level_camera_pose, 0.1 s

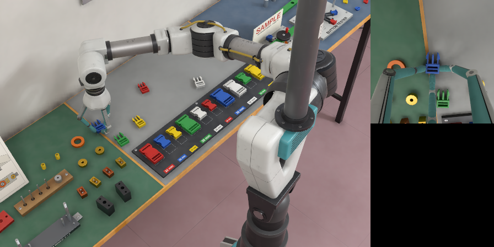R -301 1348 1140, -5 100 6, 99 4 15, 23, tips 0 -23 200, 20 13 200, -6 3 199. Camera 1362, -1 76 65, 100 1 0
R425837535495600506599504515023t500500500i500500500m500500500

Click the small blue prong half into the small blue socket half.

R425835535495600506599504515008t500508498i490487496
